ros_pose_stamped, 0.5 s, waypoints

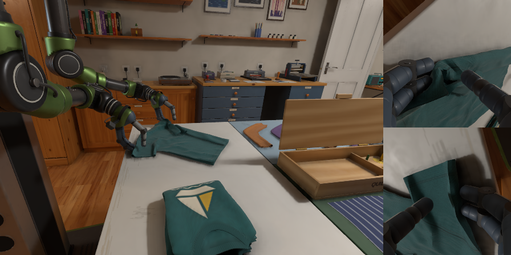R 287 8 32, 36 -17 -92, -83 39 -39, 31, tips 0 -25 146, 12 23 146, -12 23 147. L 459 227 42, 45 -47 -76, 53 -55 65, 31, tips 0 25 146, 12 -23 147, -12 -23 147. Base. Camera 283 -655 362, 29 88 -37, 95 -30 3
right_pose: {position: {x: 0.2868, y: 0.0076, z: 0.0322}, orientation: {x: -0.525, y: 0.827, z: -0.169, w: 0.109}}
right_gripper: {position: 0.0306}
right_thumb: {thumb_x: 0.0000, thumb_y: -0.0247, thumb_z: 0.1455}
right_index: {index_x: 0.0115, index_y: 0.0229, index_z: 0.1463}
right_middle: {middle_x: -0.0115, middle_y: 0.0231, middle_z: 0.1466}
left_pose: {position: {x: 0.4588, y: 0.2266, z: 0.0421}, orientation: {x: 0.870, y: 0.352, z: 0.128, w: 0.320}}
left_gripper: {position: 0.0306}
left_thumb: {thumb_x: 0.0000, thumb_y: 0.0245, thumb_z: 0.1456}
left_index: {index_x: 0.0115, index_y: -0.0231, index_z: 0.1465}
left_middle: {middle_x: -0.0115, middle_y: -0.0232, middle_z: 0.1468}
base: {forward: 0.0000, left: 0.0000, turn_left: 0.000}

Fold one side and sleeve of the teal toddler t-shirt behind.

right_pose: {position: {x: 0.2761, y: 0.0129, z: 0.0683}, orientation: {x: -0.526, y: 0.827, z: -0.169, w: 0.109}}
right_gripper: {position: 0.0397}
right_thumb: {thumb_x: 0.0000, thumb_y: -0.0292, thumb_z: 0.1455}
right_index: {index_x: 0.0115, index_y: 0.0275, index_z: 0.1463}
right_middle: {middle_x: -0.0115, middle_y: 0.0277, middle_z: 0.1466}
left_pose: {position: {x: 0.4463, y: 0.2399, z: 0.0795}, orientation: {x: 0.870, y: 0.352, z: 0.128, w: 0.320}}
left_gripper: {position: 0.0400}
left_thumb: {thumb_x: 0.0000, thumb_y: 0.0293, thumb_z: 0.1457}
left_index: {index_x: 0.0115, index_y: -0.0278, index_z: 0.1466}
left_middle: {middle_x: -0.0115, middle_y: -0.0279, middle_z: 0.1468}
